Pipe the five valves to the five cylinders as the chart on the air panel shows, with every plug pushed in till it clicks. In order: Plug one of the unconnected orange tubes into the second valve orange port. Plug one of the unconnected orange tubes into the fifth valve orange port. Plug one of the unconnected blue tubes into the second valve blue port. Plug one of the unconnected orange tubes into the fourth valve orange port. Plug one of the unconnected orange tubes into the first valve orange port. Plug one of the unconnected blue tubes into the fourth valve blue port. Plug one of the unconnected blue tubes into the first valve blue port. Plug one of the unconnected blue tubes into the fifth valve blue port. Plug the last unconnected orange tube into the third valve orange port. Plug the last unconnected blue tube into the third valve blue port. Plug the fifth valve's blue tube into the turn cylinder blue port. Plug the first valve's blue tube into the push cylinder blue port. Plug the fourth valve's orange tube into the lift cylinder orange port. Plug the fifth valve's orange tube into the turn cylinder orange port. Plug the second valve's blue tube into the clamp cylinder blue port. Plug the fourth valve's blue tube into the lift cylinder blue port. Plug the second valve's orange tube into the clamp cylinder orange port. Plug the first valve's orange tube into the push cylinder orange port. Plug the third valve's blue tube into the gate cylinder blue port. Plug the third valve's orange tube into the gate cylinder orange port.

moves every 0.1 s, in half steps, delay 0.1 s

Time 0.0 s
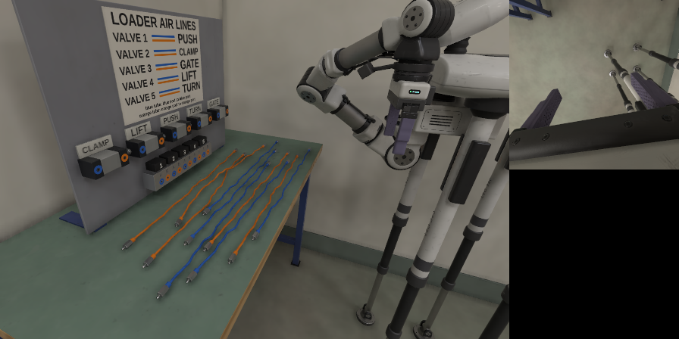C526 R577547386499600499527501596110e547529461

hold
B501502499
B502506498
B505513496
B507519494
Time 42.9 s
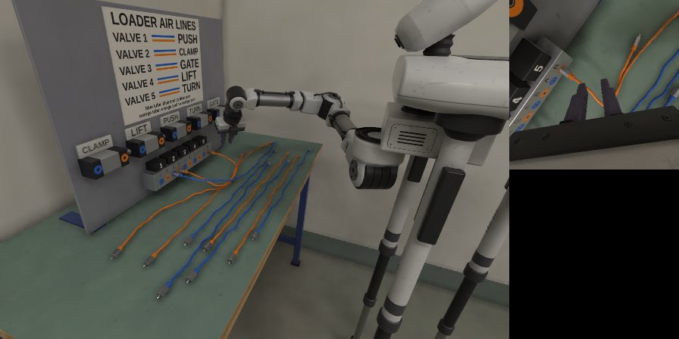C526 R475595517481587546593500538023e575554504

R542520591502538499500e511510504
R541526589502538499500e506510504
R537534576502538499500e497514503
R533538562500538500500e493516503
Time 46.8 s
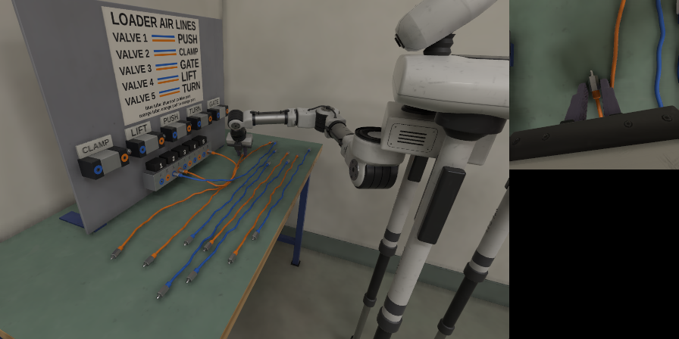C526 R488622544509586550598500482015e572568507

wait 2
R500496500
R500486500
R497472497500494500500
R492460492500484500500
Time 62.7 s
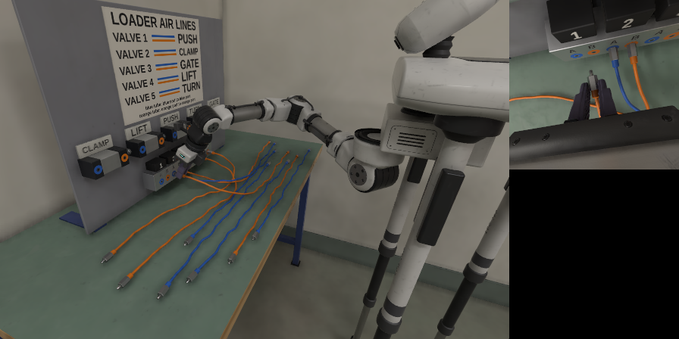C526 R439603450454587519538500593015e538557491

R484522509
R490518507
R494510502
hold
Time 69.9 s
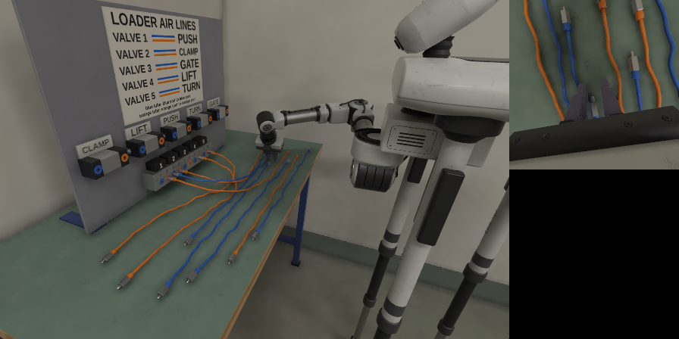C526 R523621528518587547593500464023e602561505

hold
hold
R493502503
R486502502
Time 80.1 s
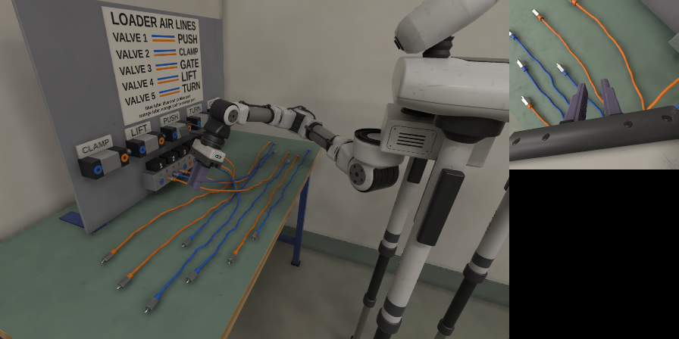C526 R458596413462587467434500575023e538568494

R503524416498462501500e450522469
R504532424498462501500e454526470
R505538437500462500500e459530472
R505536452500464500500e468530477
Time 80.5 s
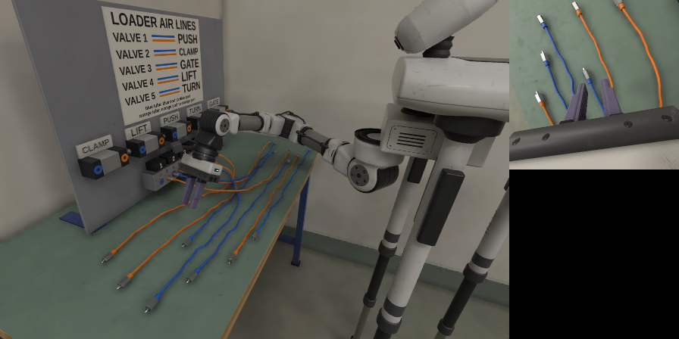C526 R458601396473587458416500554023e528573488

R506532469500470500500
R504522485500480500500
R501510493
hold
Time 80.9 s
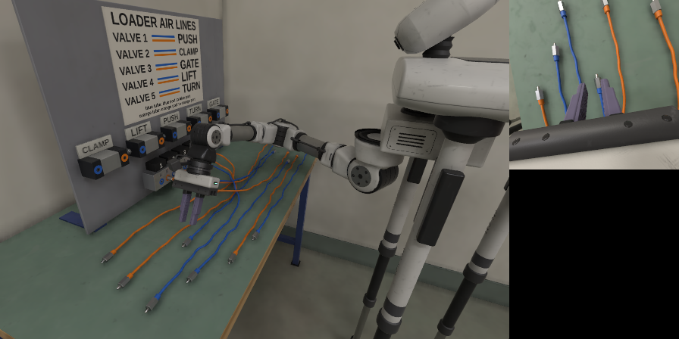C526 R459607390481587454407500537023e525577485

hold
hold
hold
R498514501
R496532502
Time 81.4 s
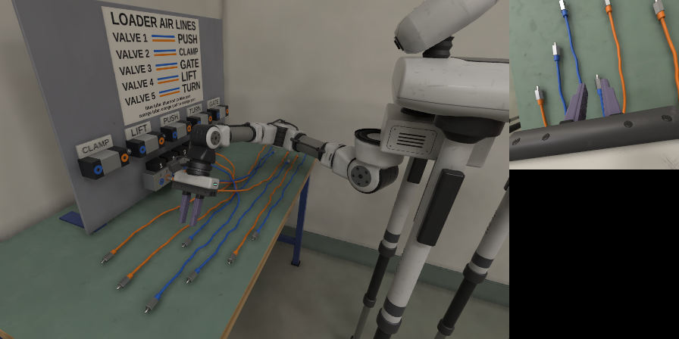C526 R459608390481587454407500537023e525578485

R496544500499502498500
R497548499
R497546499500502500500e503516503
R500542500500504500500
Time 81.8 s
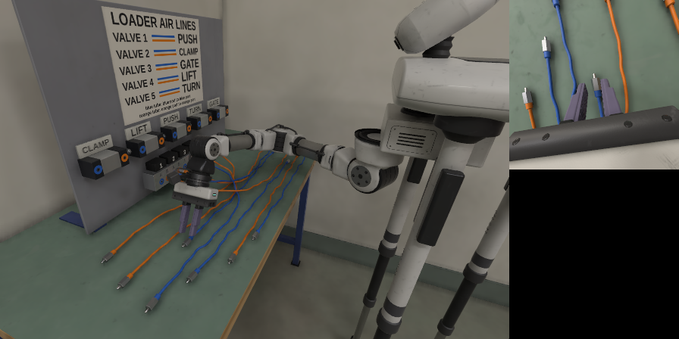C526 R458617390481587454408501538023e525583485

R500530500
R500522500
R498512501
hold
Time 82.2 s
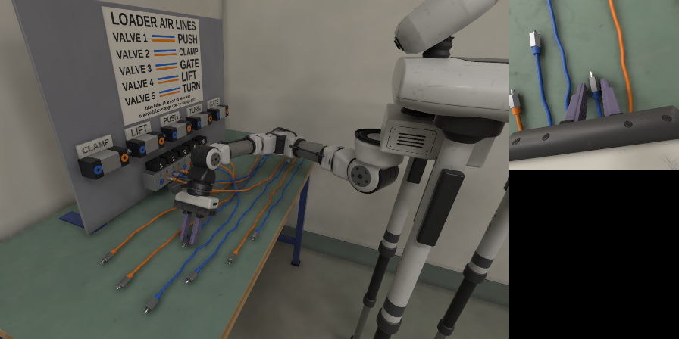C526 R458622390480587454408500540023e526585486

R500506500
hold
R500506500500500500478
hold
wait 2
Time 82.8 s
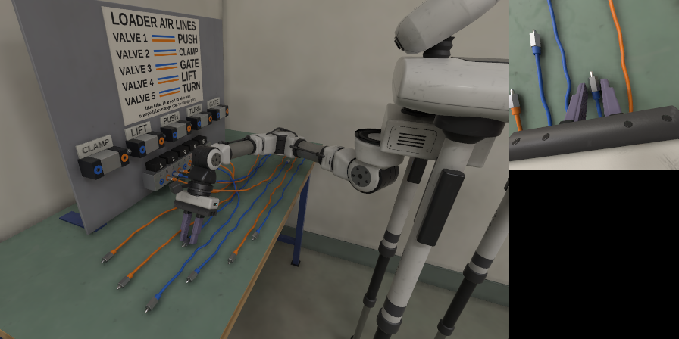C526 R458622390479586454408499540019e526585486

hold
R504506498501500497500
R502504499
R502494499
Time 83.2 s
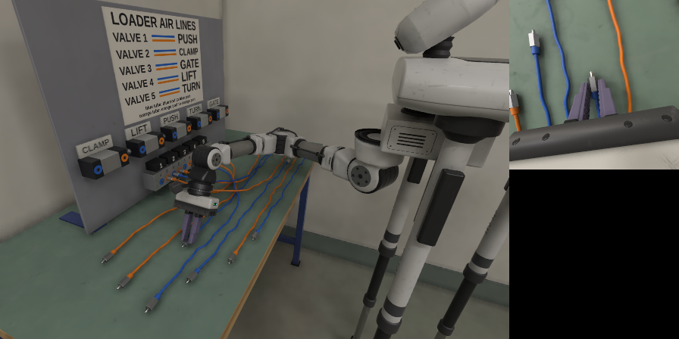C526 R458622391479586454408499540015e526585486

R501482502501502497500
R496470506500510500500
R493462509500518500500
R490458517500528500500e507464506
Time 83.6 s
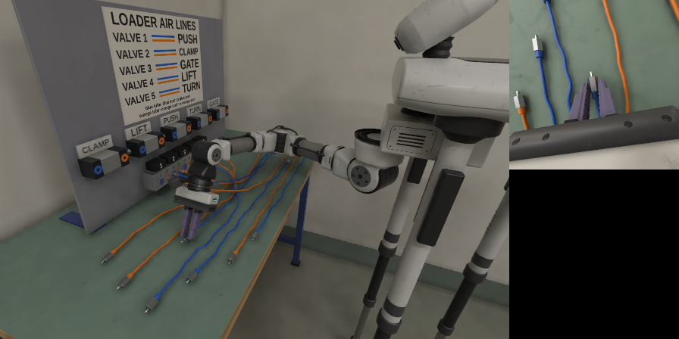C526 R457616392477587456411500546015e526582486

R488456523500534500500e514456512
R486458528500538500500
R484462533500538500500
R482466538500538500500
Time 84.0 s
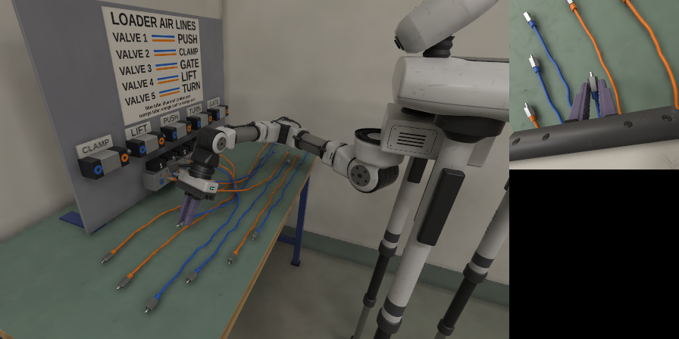C526 R454608397466587463426500568015e529573488

R481470543500538500500
R483474547500538500500
R481478547503536501500e516466506
R480484550503536501500e516468506
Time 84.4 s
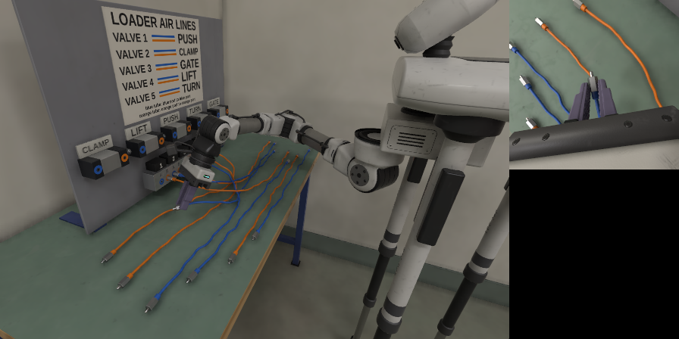C526 R451602407457586473448500585015e532567490

R481488552500538500500e515472504
R481490552500538500500
R481490552502538499500
R479490553502538499500
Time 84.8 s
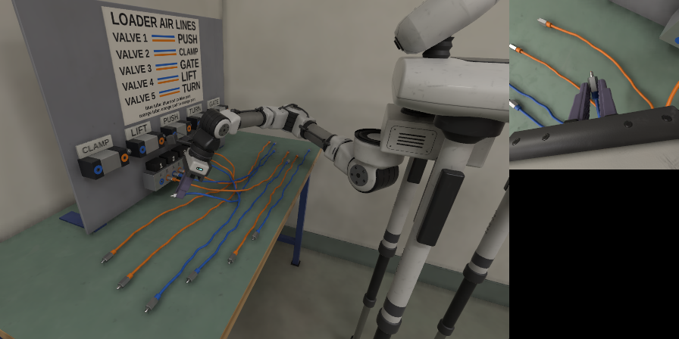C526 R447600418452587486473500596015e535562491

R481492552500538500500
R481494552500538500500
R481496552500538500500e503480497
R479498553503536501500e502476495
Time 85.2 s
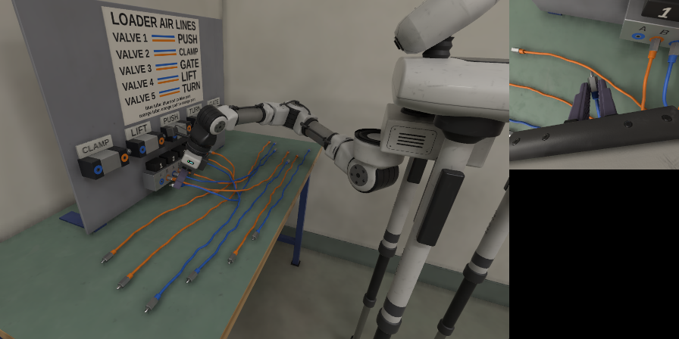C526 R443598429450587500501501600015e536559491

R478502551503536501500
R479508548500538500500
R478516544500538500500
R476524536500532500500
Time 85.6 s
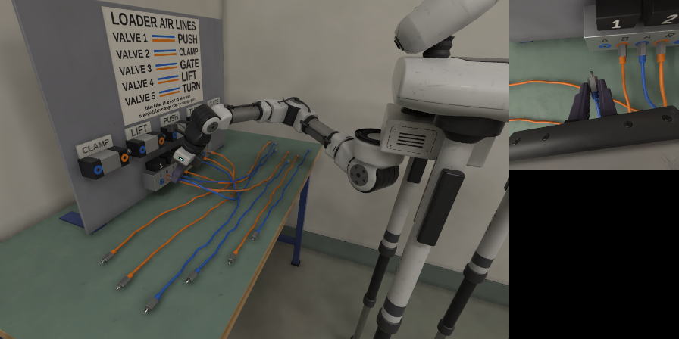C526 R438600439452587514528500596015e534557489

R475530528502524499500
R478530520500514500500e488506492
R484526513
R488518507
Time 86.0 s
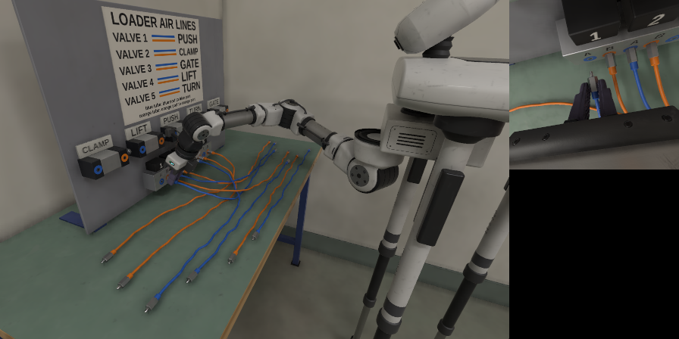C526 R434606444454587519539500592015e532559487

R493514503
R496508500
hold
R500500500
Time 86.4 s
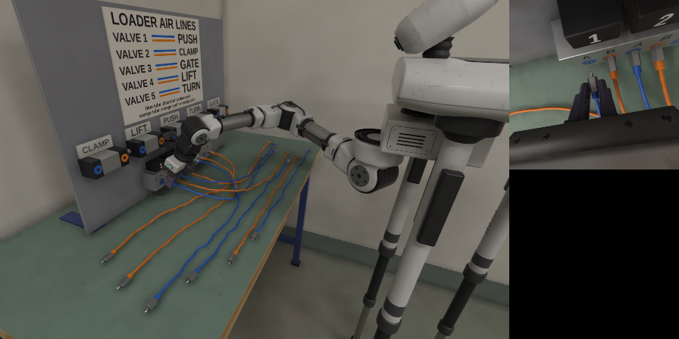C526 R432608444454587519539500592015e531560487

hold
R498500501
R493500505
R488500507
R486500508
R487500506
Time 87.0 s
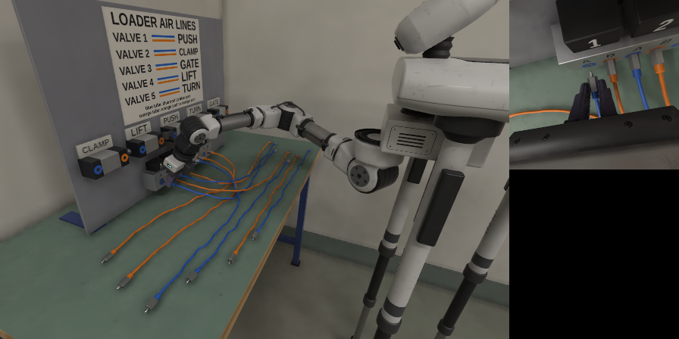C526 R431608445454587519539500592015e530561487

R487502506
R489502505
R487502506
R485504506
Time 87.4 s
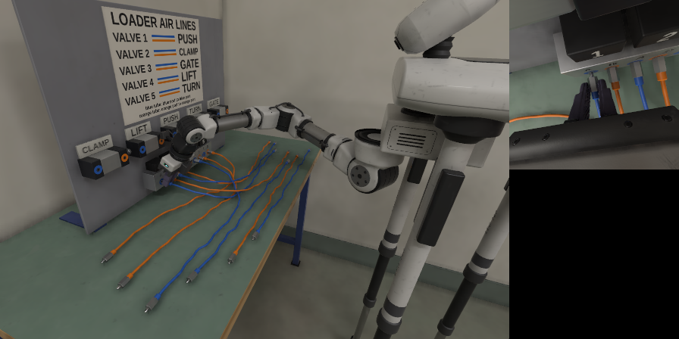C526 R429608446454587519538500592015e529561486

R483504507
R482504508
hold
R488504507
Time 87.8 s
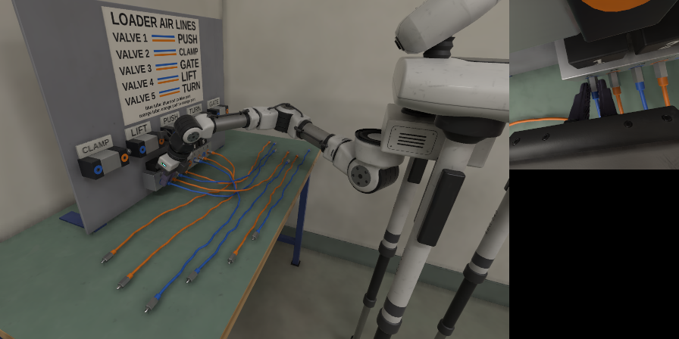C526 R427608447455587519538500592015e528562485

hold
hold
R495502504
R501502502
R503500501e505490502
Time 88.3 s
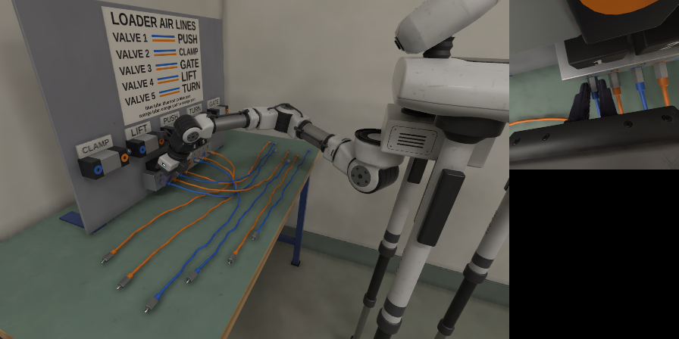C526 R427608447454587519538500592015e528562486

Re503494501
hold
hold
R502500499502500499515
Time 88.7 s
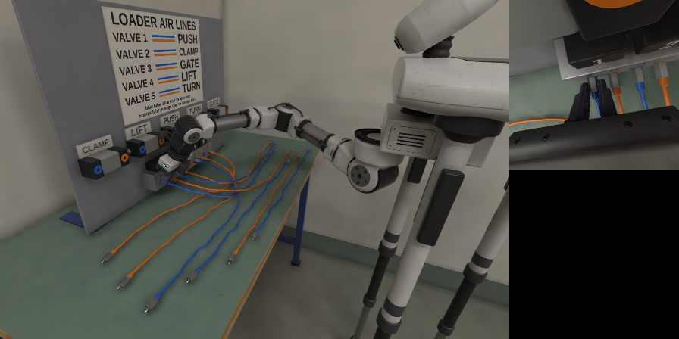C526 R427608447454587519538501592015e529561486

R502500499502500499508
hold
hold
R500498500
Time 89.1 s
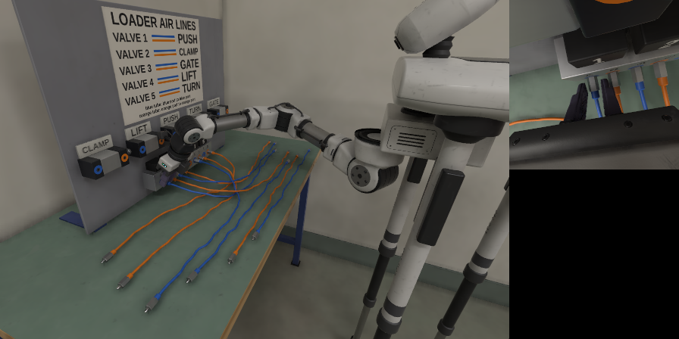C526 R427608447454587519538500592023e529561486

R506484499
R514466498
R534454503
R556452508500502500500e543468523
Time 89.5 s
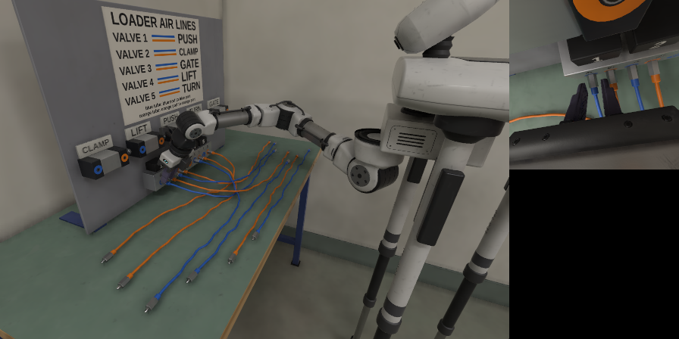C526 R431602447454587519538500592023e531558487

R580458518498510501500e559464531
R596470526500520500500e569468533
R605482535500528500500e573474532
R604490544499534498500e574478531
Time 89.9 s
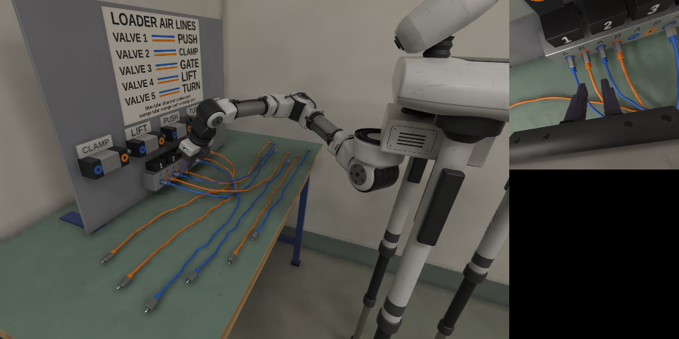C526 R450595451456586525549500587023e545552494

R602494554499538498500e575480528
R599496562499538498500e579484527
R597498567499538498500e582488523
R594498571499538498500e583492521
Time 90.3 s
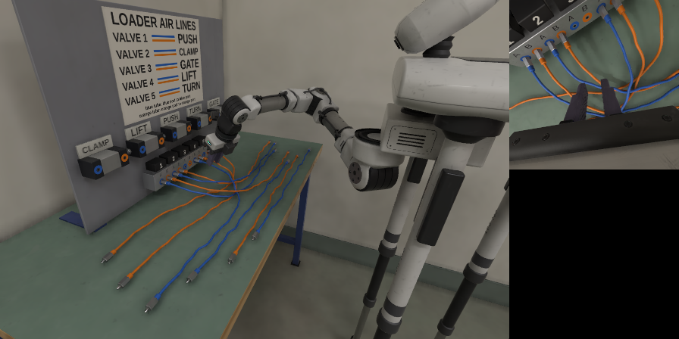C526 R471594464464587535570501571023e562548499

R591498574502538499500e584496518
R588498577502538499500e586496513
R588500577499538498500e586498508
R586500578499538498500e587500506
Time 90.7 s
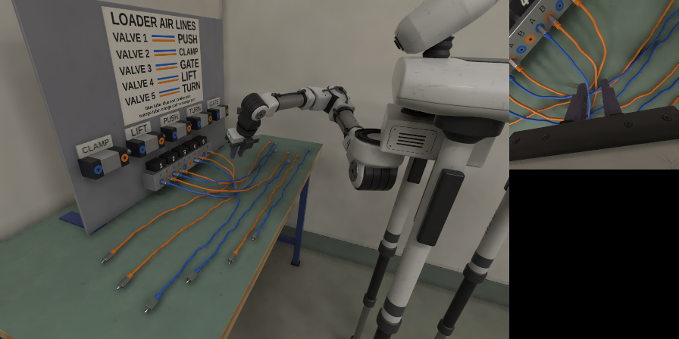C526 R490594479475587543587500550023e580548502

R585500581500538500500e586502502
R585502581500538500500e586504498
R582504580499536498500e580506494
R582504580501536497500e577508491
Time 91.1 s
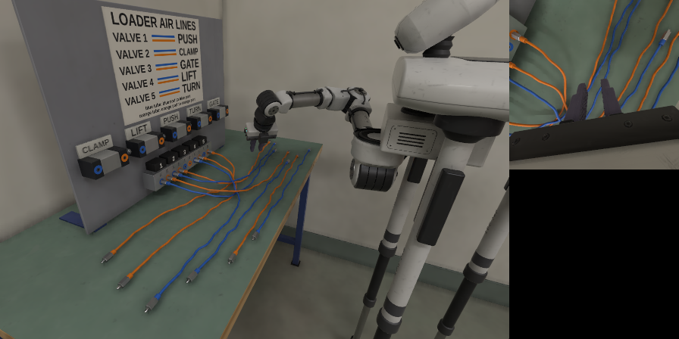C526 R508594496487587548597501525023e598549502

R584508579502538499500e573508488
R584512577500538500500e571510487
R583518575500536500500e565512485
R581526572500536500500e558514484
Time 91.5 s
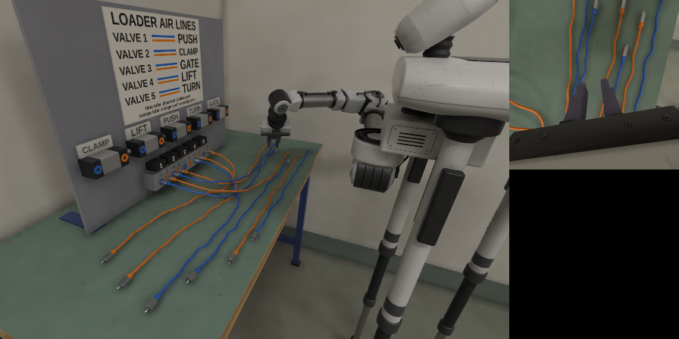C526 R526597512501587550600501498023e614551499

R573534562502536499500
R562538552501536497500
R546538535499532498500
R528532520500524500500
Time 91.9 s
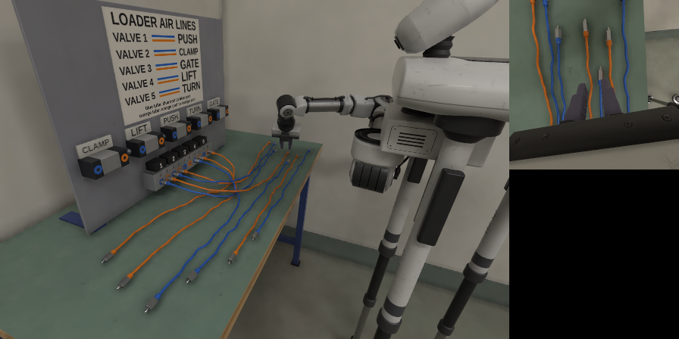C526 R539604523514587548596500473023e621555497

R515518509502514499500
hold
R500500500
hold
R499502503500500500496
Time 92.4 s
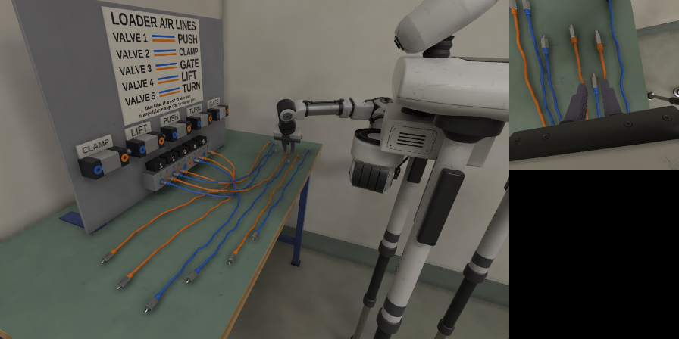C526 R541607524517586547594500467023e621556498

R503510518500502500500
R506522534e504508500
R509534546500504500500e505514502
R511540550500506500500e500518504
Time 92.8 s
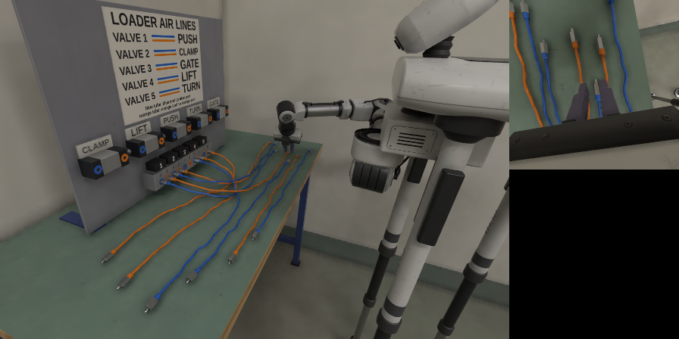C526 R542611531518586547594500465019e621558498

R511546535500508500500
R507548517500508500500
R502542506501506502500
R501530502
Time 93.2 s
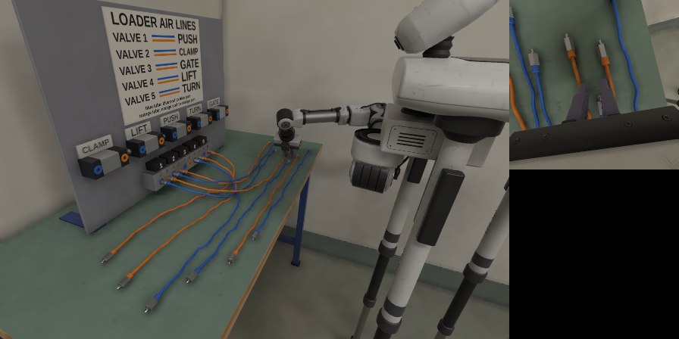C526 R544620536520587546592500460019e621563499

R500516500500502500500
hold
hold
R499504498500500500504
hold
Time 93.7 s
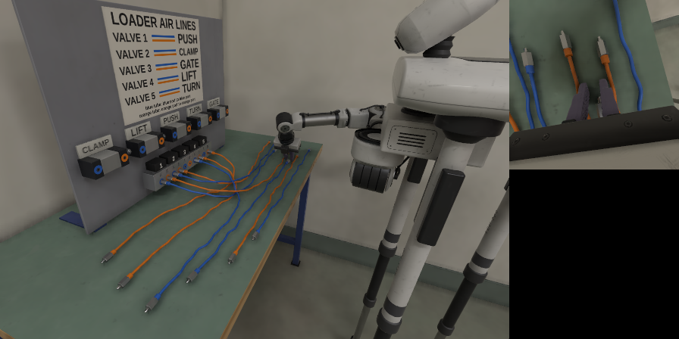C526 R544622536520587546591500459019e621564500

hold
R501502497
R501500493
R497500482
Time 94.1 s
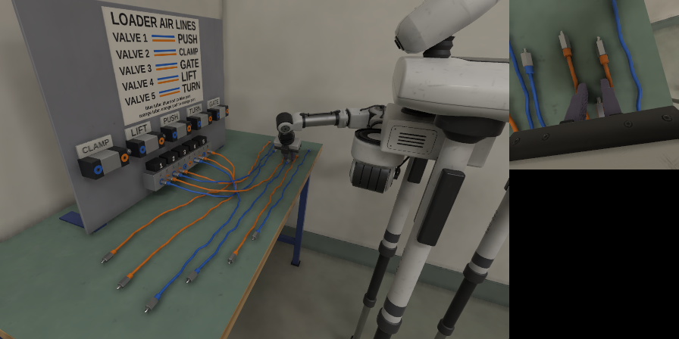C526 R544622536520586546591501459023e621564500

R493500473
R487500469e486492504
R487500469
R488500472
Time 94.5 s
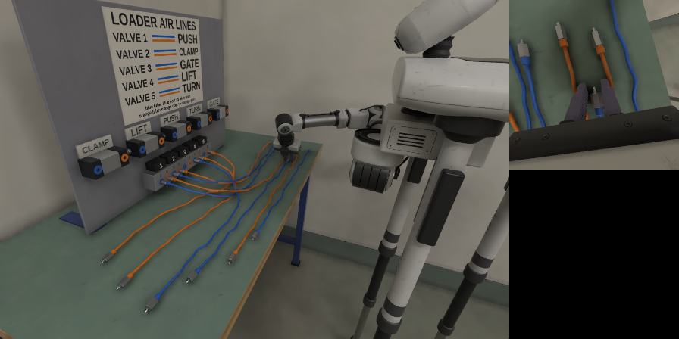C526 R542622530520586546591500459023e619563500

R490500478
R494502485
R496502491
R498504494
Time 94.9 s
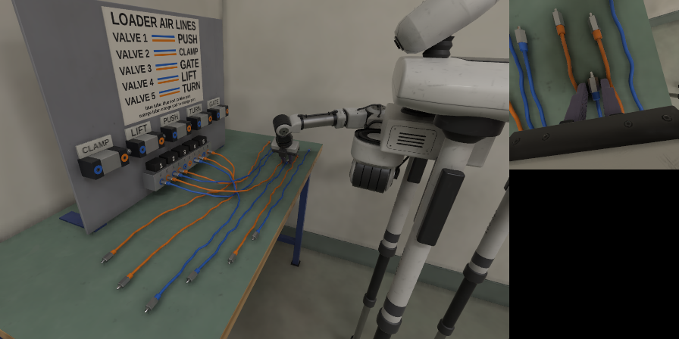C526 R541622526520586546591500459023e618563501

hold
hold
R499504498497498499478
hold
R499504498498500501500
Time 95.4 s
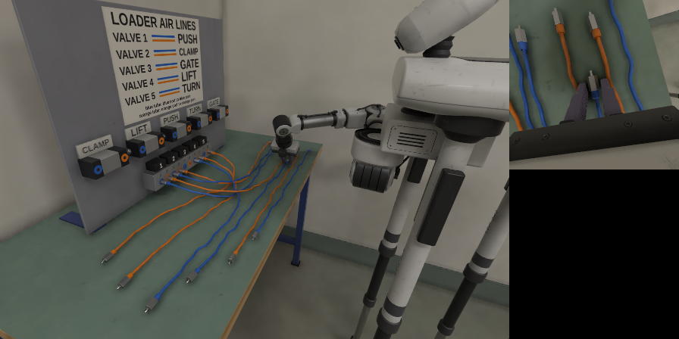C526 R540622526521586546591500459023e618563501

hold
hold
hold
R498496501
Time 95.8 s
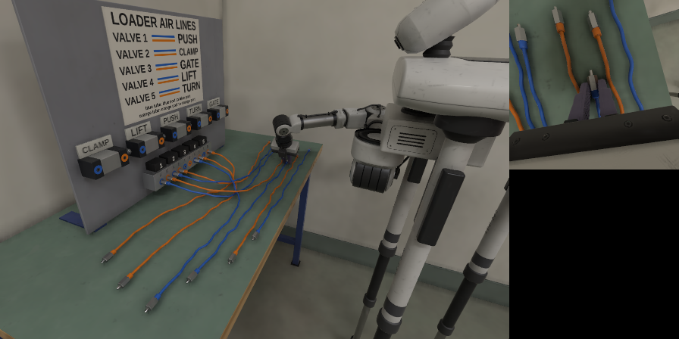C526 R540622526520587546591501459015e618564501

R496486502
R491472500500494500500
R484460498500486500500e496476495
R472452495500476500500e496472495
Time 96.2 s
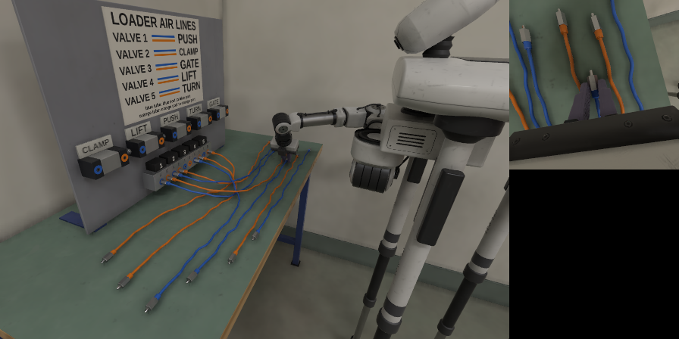C526 R539618525519587546592500462015e617561500

R459450491500466500500e492476497
R450456489500462500500e489482500
R445462489500462500500
R439466485500462500500
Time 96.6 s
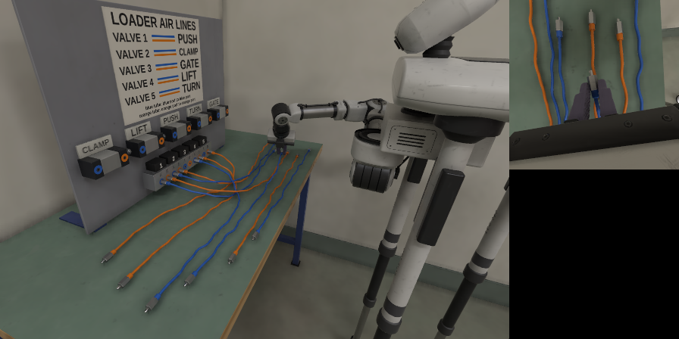C526 R530608524508587549599500485015e615557500

R436472484500462500500
R434478483501462502500
R432482484501460502500e468498507
R431484482500460500500e466498508
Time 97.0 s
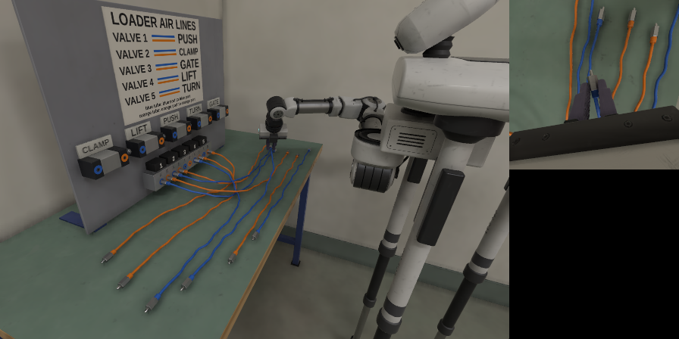C526 R516603520494586550599500513015e608556502

R432488479498462501500e466502508
R430492480498462501500e467508510
R430492480501460502500e465508509
R430492480501460502500e465510509
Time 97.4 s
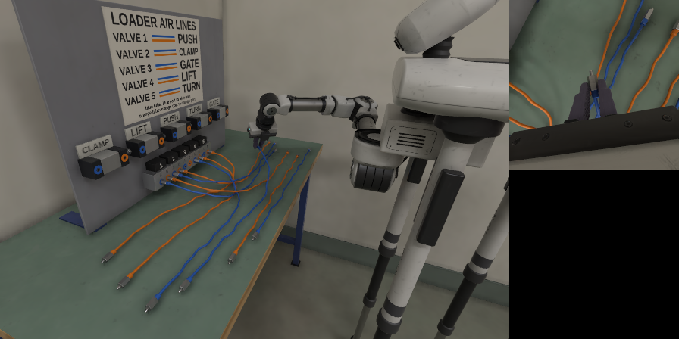C526 R502600516480587545591500540015e601557504

R432494479500462500500e465512509
R432494479500462500500e462512508
R431494477498462501500e459512507
R431496477498462501500e461512506
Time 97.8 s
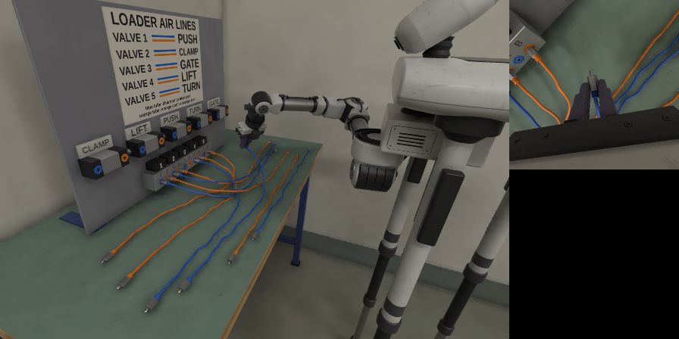C526 R487599512468587538576500564015e592559506

R432498479501462502500
R432500479501460502500
R431502477500460500500
R437512479500464500500
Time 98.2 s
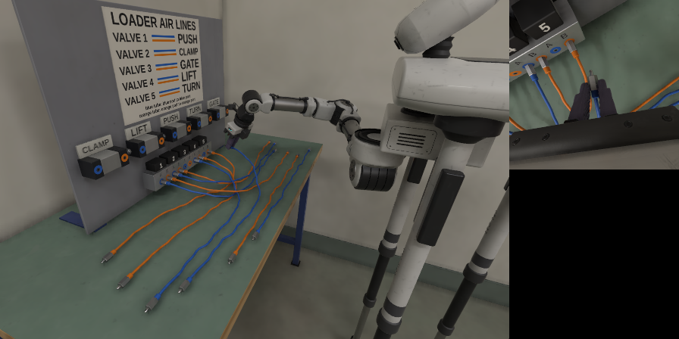C526 R473598508458587527555500584015e583563507

R443524483501472502500e461520501
R452532490501480502500e468520501
R463532496e471516499
R475530502
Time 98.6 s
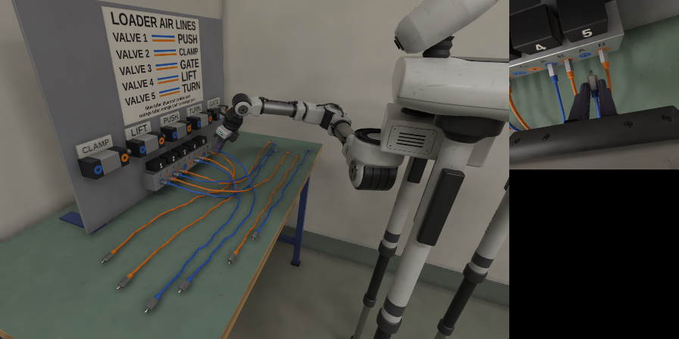C526 R461603505454587519538500592015e575567507

R484524503
R490516502
hold
hold
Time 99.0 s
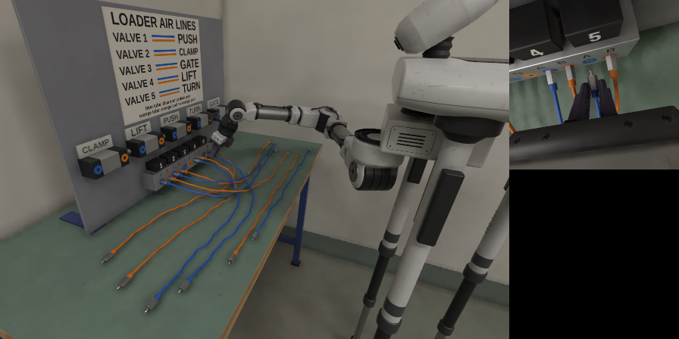C526 R458608505454586519538500592015e573569507

hold
hold
R495498504
R490498507
R488500507
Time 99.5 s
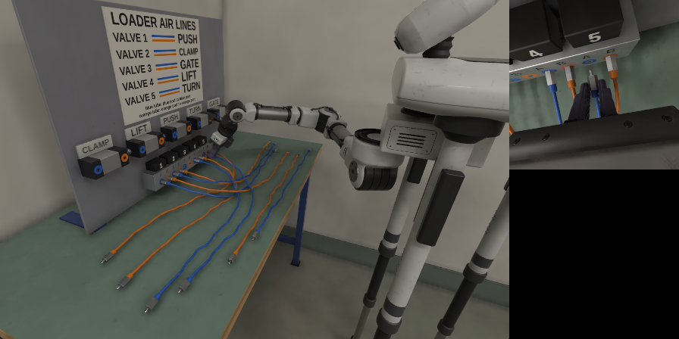C526 R457608506454586520539500592015e572569507

R489500505
R489500505
R487500506
R487502506
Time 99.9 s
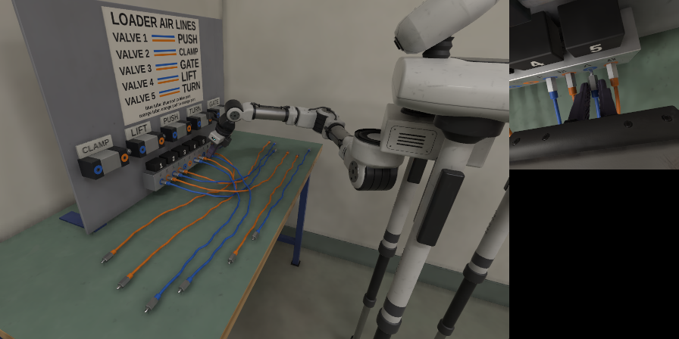C526 R455608507454587519538500592015e570570506

R487502506500500500500
R485502506
R484504509
R486504508
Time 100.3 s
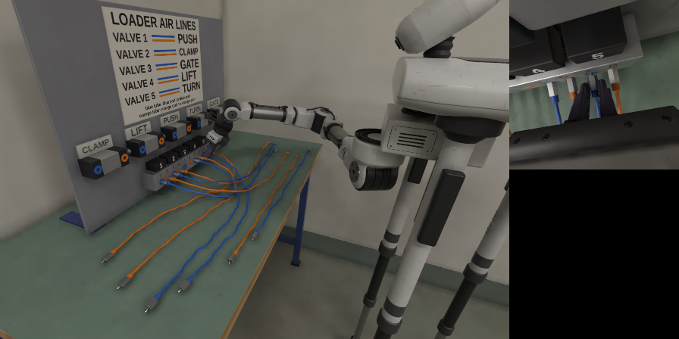C526 R453608508454587519538500592015e568570506

hold
hold
R490504507
R488504507
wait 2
